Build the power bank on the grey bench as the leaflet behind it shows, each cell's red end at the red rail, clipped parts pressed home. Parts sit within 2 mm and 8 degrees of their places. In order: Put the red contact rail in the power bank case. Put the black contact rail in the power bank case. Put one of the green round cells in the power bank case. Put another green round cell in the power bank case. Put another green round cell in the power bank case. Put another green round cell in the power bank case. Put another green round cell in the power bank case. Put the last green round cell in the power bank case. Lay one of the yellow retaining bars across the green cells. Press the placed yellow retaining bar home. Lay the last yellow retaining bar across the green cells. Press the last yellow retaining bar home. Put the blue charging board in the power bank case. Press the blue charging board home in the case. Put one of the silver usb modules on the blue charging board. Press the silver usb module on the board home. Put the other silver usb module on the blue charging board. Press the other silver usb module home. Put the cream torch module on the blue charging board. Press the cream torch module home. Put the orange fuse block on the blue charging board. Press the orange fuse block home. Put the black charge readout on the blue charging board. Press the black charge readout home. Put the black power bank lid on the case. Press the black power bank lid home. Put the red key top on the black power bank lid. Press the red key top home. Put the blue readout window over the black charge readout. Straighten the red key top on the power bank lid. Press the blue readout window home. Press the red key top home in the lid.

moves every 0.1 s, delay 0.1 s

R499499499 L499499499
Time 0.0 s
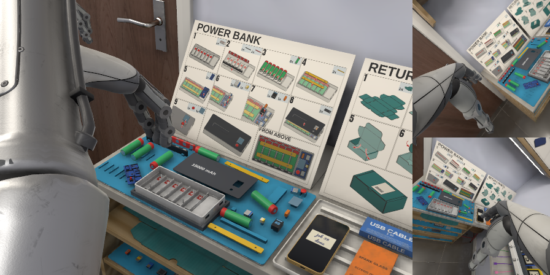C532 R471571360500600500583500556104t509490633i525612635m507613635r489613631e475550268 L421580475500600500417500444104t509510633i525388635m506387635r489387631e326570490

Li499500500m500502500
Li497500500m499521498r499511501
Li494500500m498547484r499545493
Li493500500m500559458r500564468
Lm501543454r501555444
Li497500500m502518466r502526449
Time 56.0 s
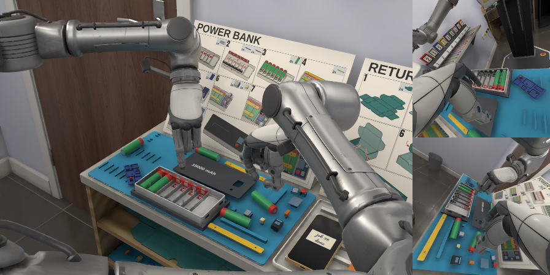C532 R527630418500600500436500577004t517536622i519566624m507547580r489544572e547586313 L487633450499600499483501599046t512492634i517406635m507453580r489456571e403573456

L517500521500469498500
L516501521501470498500
L515503519501472499500
L513504516501476499500
L510506513501480499500
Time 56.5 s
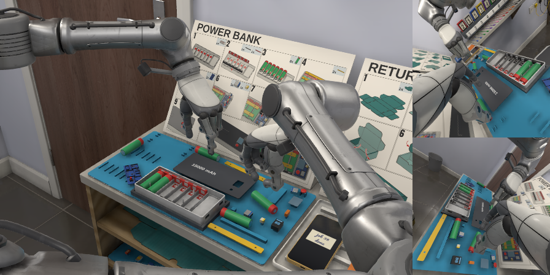C532 R527630418500600500436500577004t517536622i519566624m507547580r489544572e547586313 L496634461500600499433501574046t512492634i517406635m507453580r489456571e399573457

L507508509501486499500
L503510505500492499500
L500509502500496499500
hold
hold
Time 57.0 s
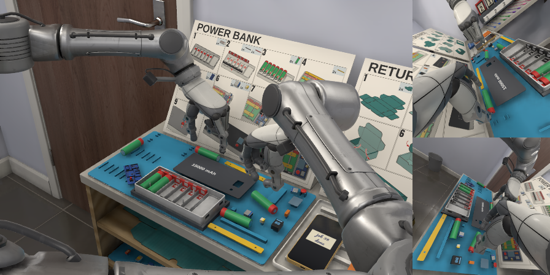C532 R527630418500600500436500577004t517536622i519566624m507547580r489544572e547586313 L500638466501600498418501557046t512492634i517406635m507453580r489456571e398575457

hold
L499503499i500502500
L498508500t500495500i500506500m500500499r500500499
L498509500t500501500i499501500m501500500r500501500e505504497
L499507499t500500499m500500501
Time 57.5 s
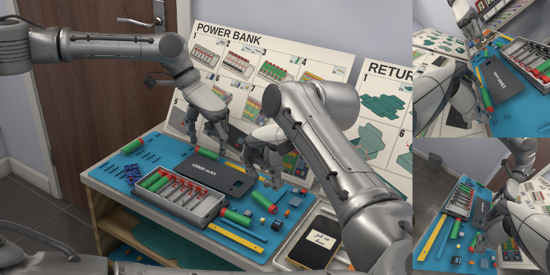C532 R527630418500600500436500577004t517536622i519566624m507547580r489544572e547586313 L500640466501600499418502557045t512492634i517407635m507453580r489456571e398576457

L499504499t500502500m500500501r500500501
L499503499
L499502499
hold
hold
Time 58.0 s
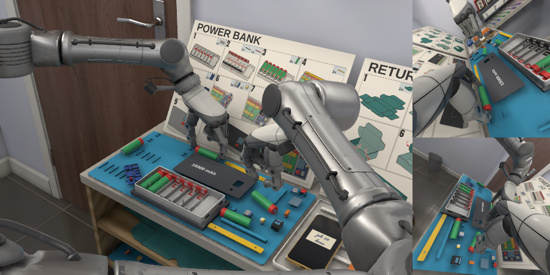C532 R527630418500600500436500577004t517536622i519566624m507547580r489544572e547585313 L500643466501600499418502557045t512492634i516408635m507453581r489457572e399577457

hold
L499499499501499500500t500498500i500504500
Lt501495500i500507500
L498499499t501491500i500510500
Lt500501500i501500500
Lt500498500i501504500m500500499r500500499
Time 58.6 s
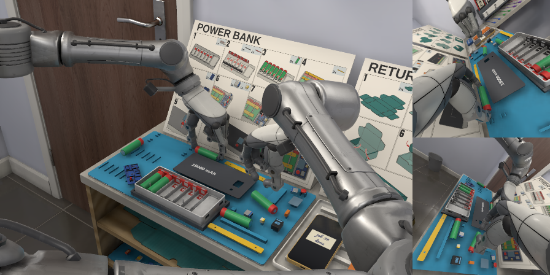C532 R527630418500600500436500577004t517536622i519566624m507547580r489544572e547585313 L500644466501600500417501556042t512490634i516411635m507453581r489457572e398577457

Lt500493500i501509500m500500496r500500497
Lt500491499i501511499
Lt500490499m500500496r500500497
Lt500490500m500500497r500500497
Lt500489500m500500497r500500497
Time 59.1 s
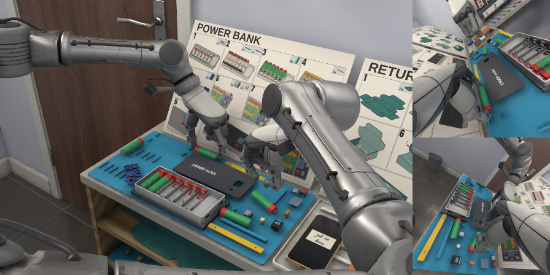C532 R527630418500600500436500577004t517536622i519566624m507547580r489544572e547585313 L500644466501600500417501556041t512490634i517413635m507453577r489456569e398577457

Lt500489500m500500497r500500497
Lt500490499m500500497r500499497
hold
Lt501490499m500500497r500499497
L499498499
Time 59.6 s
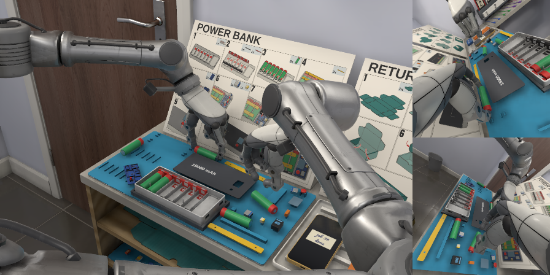C532 R527630418500600500436500577004t517536622i519566624m507547580r489544572e547585313 L500644466501600500417501556040t512489634i517413635m507453572r489456564e398577457

L499496499t501490500m500500497r500499497
L499492499
L498486499500501499500t501490500i500509499m500499498r500499499
L496480497500504499500
L493477490500512500500
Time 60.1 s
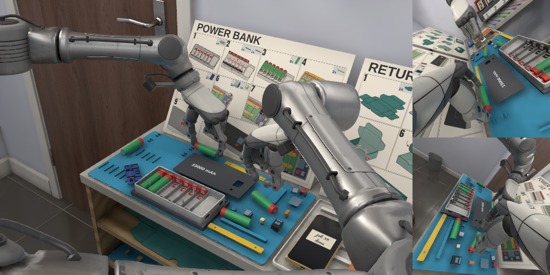C532 R527630418500600500436500577004t517536622i519566624m507547580r489544572e547585313 L500640466502600500418501557041t512489634i516413635m507452568r489454561e398576457

L490477484500520500500
L487483479500526501500e513493496
L484489476500530501500
L484493474499533501500
L483496474499533501500
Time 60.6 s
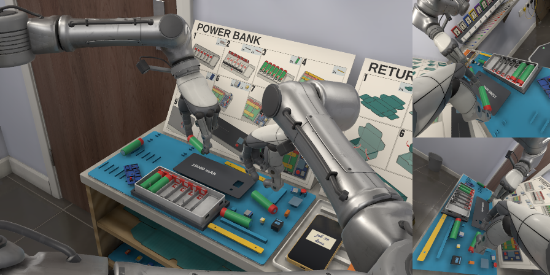C532 R527630418500600500436500577004t517536622i519566624m507547580r489544572e547586313 L494631456502600500449501586041t512489634i516413635m507452568r489454561e399572457

L483498474499533501500
L483500473500533501500e518501491
L484501474500533501500e517498491
L484503474500532501500
L484505475500531501500
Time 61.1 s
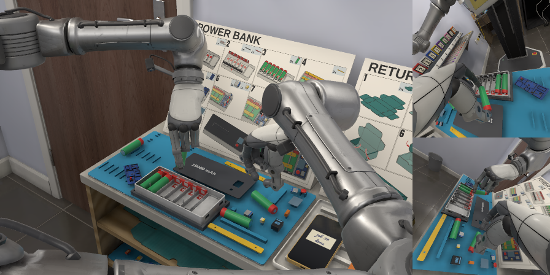C532 R527630418500600500436500577004t517536622i519566624m507547580r489544572e547585313 L486631444501600500502500600041t512489634i516413635m507452568r489454561e405572455

L486505478500528501500
L488506481500524501500
L490507485500519501500
L492509490500512501500
L495509494499507501500
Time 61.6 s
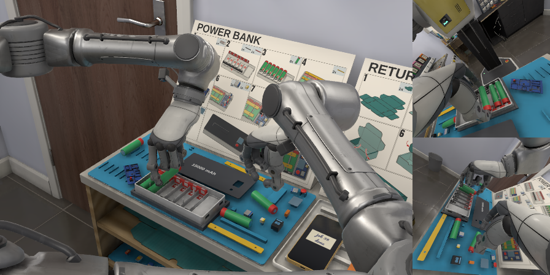C532 R527630418500600500436500577004t517536622i519566624m507547580r489544572e547586313 L480635433500600500550500587041t512489634i516413635m507452568r489454561e410575452

L497505497
hold
hold
L499500498501500500500
L500501496501499500500
L500502497
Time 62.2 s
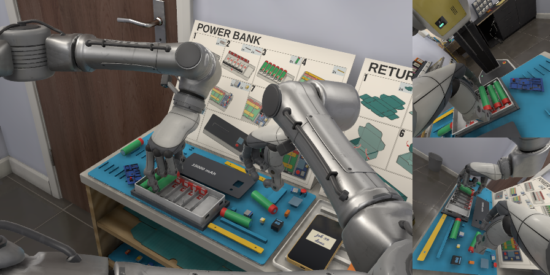C532 R527630418500600500436500577004t517536622i519566624m507547580r489544572e547586313 L479637432499600499553501585041t512489634i516413635m507452568r489454561e411576451

L499502499e503499498
L498501500
L498500500
L498500500500500499500
hold
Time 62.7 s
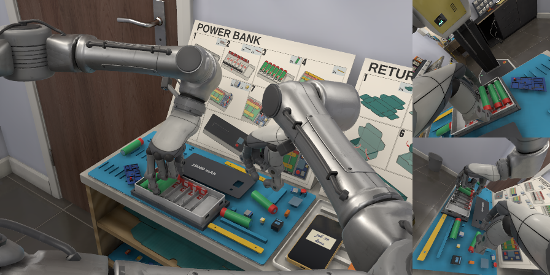C532 R527630418500600500436500577004t517536622i519566624m507547580r489544572e547585313 L479638431499600500552501585041t512489634i516413635m507452568r489454561e411576451

hold
L499500499t501493500i500507500
Lt500498500i500502500
Lt500501500i500499500
hold
Lt500501500i500499500
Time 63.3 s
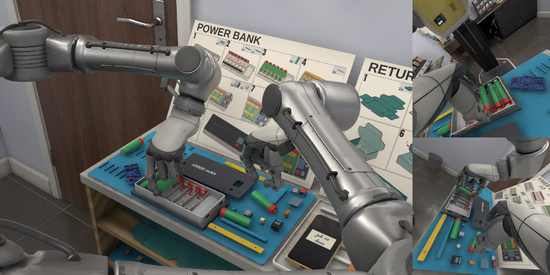C532 R527630418500600500436500577004t517536622i519566624m507547580r489544572e547585313 L479639431500600499552500585042t512490634i516412635m507452568r489454561e411576451

Lt500502500
Lt499504500i500497500
Lt499505500i500496500
Lt499505500
hold
